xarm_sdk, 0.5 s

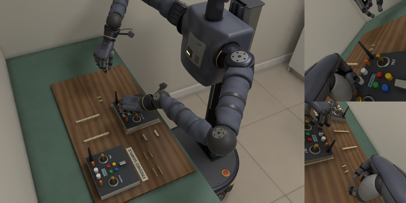R 451 -214 139, 1 0 -100, 81 59 1, 7, tips 15 31 124, 16 63 126, 7 43 74, -10 40 66, -22 39 60. L 459 23 66, 25 -25 -94, -65 68 -35, 0, tips 21 -44 80, 17 -50 125, 6 -44 75, -10 -40 66, -22 -39 59. Base. Camera 765 894 1018, -32 -64 -69, -90 44 1
right.set_servo_cartesian([451.3, -213.9, 138.5, 179.7, 0.2, 125.9])
right.set_gripper_position(62)
right.move_thumb(14.9, 30.9, 124.5)
right.move_index(15.5, 62.6, 125.6)
right.move_middle(6.5, 43.2, 73.7)
right.move_ring(-9.9, 40.1, 66.0)
right.move_little(-21.6, 38.7, 59.6)
left.set_servo_cartesian([459.4, 23.0, 66.5, -159.6, 0.3, -136.1])
left.set_gripper_position(0)
left.move_thumb(20.9, -43.8, 80.3)
left.move_index(16.8, -49.9, 125.1)
left.move_middle(6.1, -43.5, 74.5)
left.move_ring(-10.2, -40.0, 66.0)
left.move_little(-22.2, -39.0, 59.4)
base.move(0.0, 0.0, 0.0)

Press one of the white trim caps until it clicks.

right.set_servo_cartesian([454.6, -213.8, 137.3, 179.8, 0.1, 125.9])
right.set_gripper_position(66)
right.move_thumb(15.0, 31.1, 124.6)
right.move_index(14.8, 61.8, 125.5)
right.move_middle(6.5, 43.2, 73.8)
right.move_ring(-9.9, 40.1, 65.8)
right.move_little(-21.2, 39.1, 58.9)
left.set_servo_cartesian([460.3, 27.4, 47.0, -161.9, 0.2, -135.5])
left.move_thumb(20.9, -43.9, 80.3)
left.move_index(17.6, -46.8, 124.0)
left.move_middle(6.3, -43.7, 75.3)
left.move_ring(-10.2, -40.0, 66.7)
left.move_little(-22.1, -39.0, 59.3)
base.move(0.1, 0.0, 0.0)
